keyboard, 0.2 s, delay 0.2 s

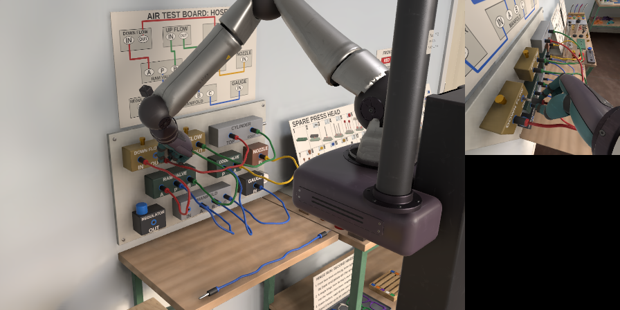R -178 454 1185, -44 80 41, 79 14 59, 1, tips 15 36 125, 16 60 126, 7 45 63, -10 43 56, -22 42 51. Base. Camera 1604, 0 35 94, 100 0 0

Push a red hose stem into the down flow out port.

> a1 w1 x1 thumb 0 4 -2 index 1 -3 -2
